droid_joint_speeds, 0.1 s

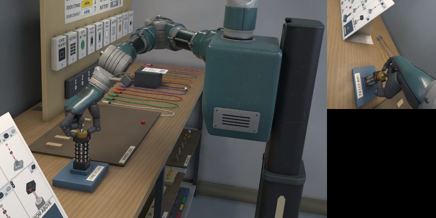R joints 91 43 -98 128 59 -56 48, 436 15 126, 1 0 -100, 69 73 1, 19, tips 17 23 107, 17 71 108, 6 43 74, -10 41 63, -22 39 59. Torso joints 656. Base. Camera 16 1088 605, 17 -93 -32, -98 -20 6

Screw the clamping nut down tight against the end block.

[0.02, -0.01, 0.02, 0.01, 0.03, -0.02, 0.00, 0.80, 0.000, 0.000, 0.000, 0.000, 0.000, 0.000, 0.000, 0.000, 0.000, 0.000, 0.000, 0.016, 0.000, 0.000, 0.000, 0.000, 0.000, 0.000, 0.00]
